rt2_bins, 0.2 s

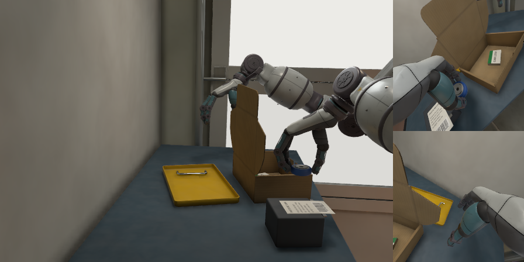R 684 -444 177, 3 28 -96, 99 15 7, 96, tips 21 1 156, 30 116 155, 6 117 154. L 493 -8 138, 0 -1 -100, -93 36 -1, 52, tips 21 -21 153, 30 -93 155, 6 -93 155. Base. Camera 780 1004 455, 0 -98 -22, -100 0 2

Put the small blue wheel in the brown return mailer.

0 149 150 124 158 120 144 55 128 127 128 128 128 128 128 126 128 136 87 127 128 129 142 176 128 128 128 128 128 128 128 128 128 128 128 128
